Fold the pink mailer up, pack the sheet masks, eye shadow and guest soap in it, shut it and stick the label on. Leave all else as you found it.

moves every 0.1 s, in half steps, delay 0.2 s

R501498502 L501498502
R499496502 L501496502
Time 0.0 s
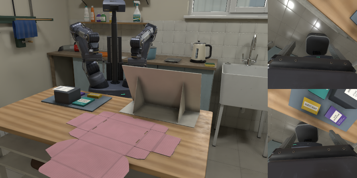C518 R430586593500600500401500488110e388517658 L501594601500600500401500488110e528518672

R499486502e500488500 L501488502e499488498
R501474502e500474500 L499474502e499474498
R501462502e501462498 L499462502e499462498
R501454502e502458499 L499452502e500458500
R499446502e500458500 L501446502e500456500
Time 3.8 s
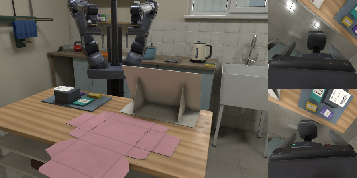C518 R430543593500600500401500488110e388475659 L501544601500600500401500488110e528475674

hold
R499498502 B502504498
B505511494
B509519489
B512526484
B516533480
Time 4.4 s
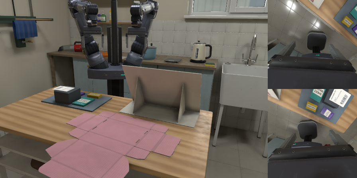C518 R431543593500600500401500489110e390475658 L501544600500600500401500489110e530475672

L503498503 B519539477
B522545474
B525550470
B528555467
B530560464
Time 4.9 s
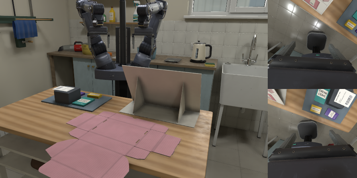C518 R441543589500600500400500495110e406475656 L512544591500600500400500495110e547475660

B531562463
B532563462
B532564462
B533566460
B532565461
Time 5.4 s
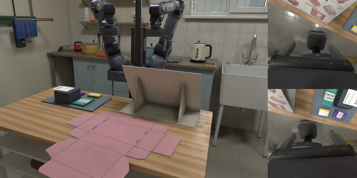C518 R460543578500600500400500509110e432475650 L531544570500600500400500509110e573475635

B532563462
B531561464
B528557467
B526552469
B524547472
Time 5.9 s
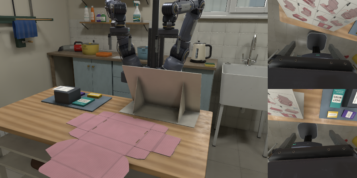C518 R478543564500600500403500523110e460475640 L547544547500600500403500523110e597475606

B520540476
B516534480
B513527484
B510521488
B506513492
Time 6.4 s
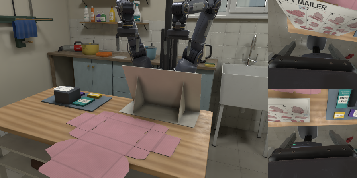C518 R489543553500600500405500532110e479475631 L556544529500600500405500532110e612475583

hold
hold
hold
hold
hold
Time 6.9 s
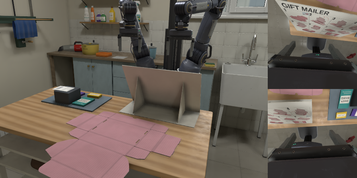C518 R492543550500600500406500535110e483475628 L558544524500600500406500535110e615475577

R522504468491472484460 L541514469492500502500
R542508439483444465500 L577528439485502507500
R552512423479432458500 L597534422483502507500
R551512422477430459500 L599534420481502508500
R550510424477430459500 L596534423481500506500
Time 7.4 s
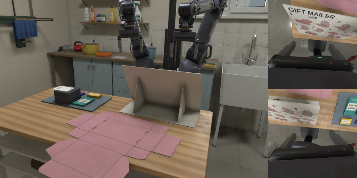C518 R495544544512599496402513516105e482476624 L565547519498600495406500535110e619475578

R550510424478430456500 L598534424481500506500
R552512423478430456500 L596534423481502506500
R550512424476432457500 L596534423481502508500
R551510426477432459500 L594534423481500508500
R546510432479436460500 L589530429483500505500
